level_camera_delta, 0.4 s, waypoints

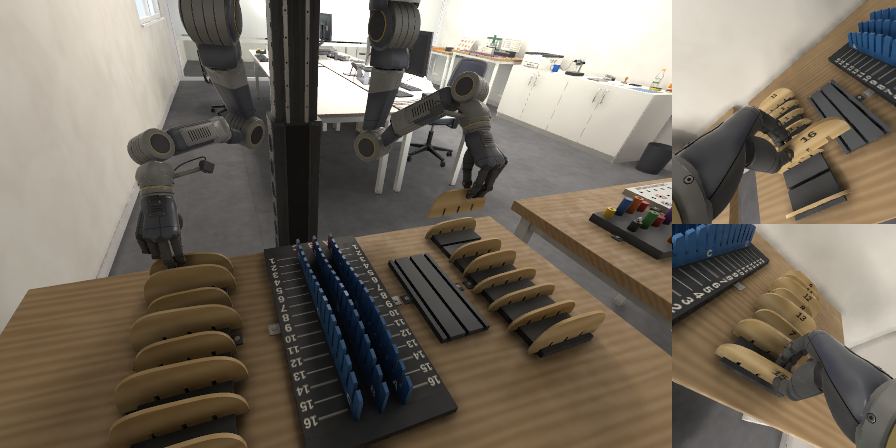R -315 461 496, 1 100 -3, 32 -3 -95, 14, tips 15 32 125, 23 61 125, 6 61 125, -10 40 66, -21 39 59. L 345 336 639, 1 100 -3, -32 3 95, 1, tips 16 -39 124, 24 -55 125, 7 -55 125, -10 -41 58, -21 -41 52. Base. Camera 517, 4 58 82, 100 -6 0

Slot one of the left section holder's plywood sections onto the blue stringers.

R500500500500500500501t500500500i500500500m500500500r500500500l500500500 L451496417500500500499t501484494i498508497m498508496r499499499l500499499 B500500500
